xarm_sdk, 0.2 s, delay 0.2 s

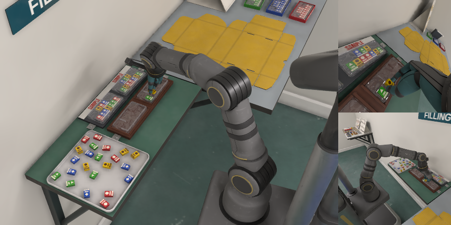R 443 -277 844, 17 20 -96, -13 -97 -22, 5, tips 13 26 105, 13 51 106, 5 37 56. Base. Camera 72 717 1829, 21 -66 -72, -95 -31 1
arm.set_servo_cartesian([443.0, -277.0, 844.0, -166.9, -7.9, -9.6])
arm.set_gripper_position(50)
arm.move_thumb(12.7, 26.4, 104.5)
arm.move_index(13.0, 50.7, 105.5)
arm.move_middle(5.5, 36.7, 56.4)
base.move(0.0, 0.0, 0.0)

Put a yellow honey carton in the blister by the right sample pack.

arm.set_servo_cartesian([444.4, -276.8, 841.1, -167.4, -8.2, -9.5])
arm.set_gripper_position(0)
arm.move_thumb(13.5, 33.8, 102.6)
arm.move_index(14.0, 43.8, 103.6)
arm.move_middle(5.4, 36.6, 56.9)
base.move(0.0, -0.1, 0.0)
